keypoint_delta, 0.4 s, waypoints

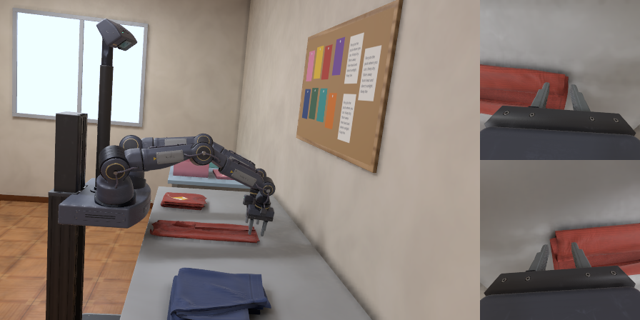R 130 597 1700, -9 98 16, -99 -7 -10, 45. L 118 599 1860, -6 98 -18, 99 8 10, 41. Base. Camera 642, 2 16 99, 100 -10 0

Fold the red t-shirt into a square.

R500527500506501502497501501 L499526499501500500501501500 B500500500
